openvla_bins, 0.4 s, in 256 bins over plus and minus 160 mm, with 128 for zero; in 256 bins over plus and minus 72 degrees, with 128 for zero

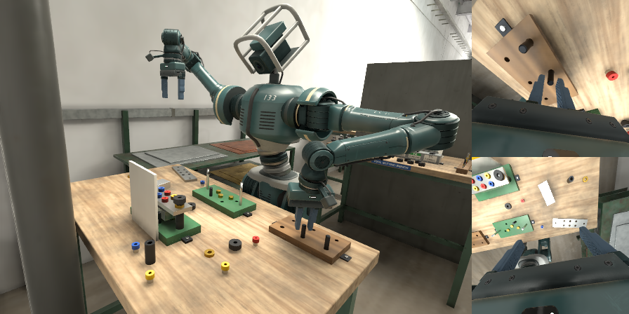R -248 -241 999, -5 97 25, -69 -21 69, 110. L 188 187 702, -4 91 41, -100 -5 1, 24. Base. Camera 402, 5 -97 -25

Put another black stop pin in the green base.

128 128 128 128 128 128 255 128 130 129 128 128 128 55 128 128 128
